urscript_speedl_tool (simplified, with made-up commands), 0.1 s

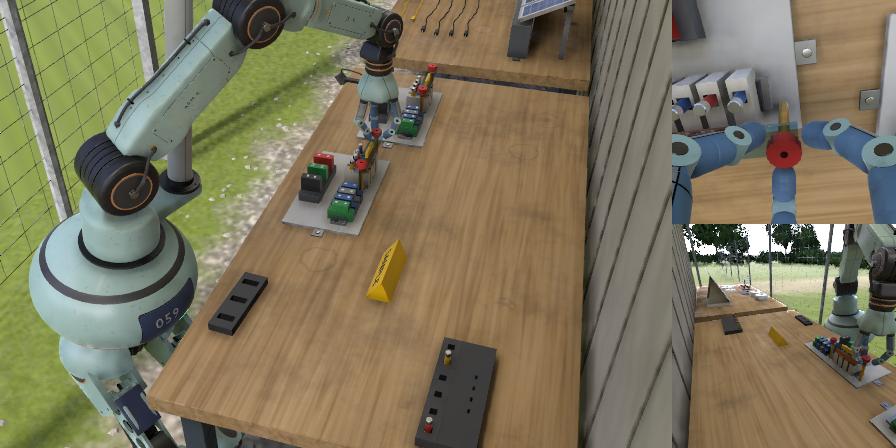R 95 839 1470, 1 100 0, 80 -1 60, 30, tips 0 -23 147, 20 11 147, -20 12 147. Base. Camera 935, 0 60 80, 100 0 0

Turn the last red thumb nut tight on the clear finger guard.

speedl(in_tool([0.000, 0.000, 0.000, 0.00, 0.03, -2.13]), a=5)
rq_move(201)
set_thumb([0.000, 0.000, 0.000])
set_index([0.000, 0.000, 0.000])
set_middle([0.000, 0.000, 0.000])
set_base([0.000, 0.000, 0.00])
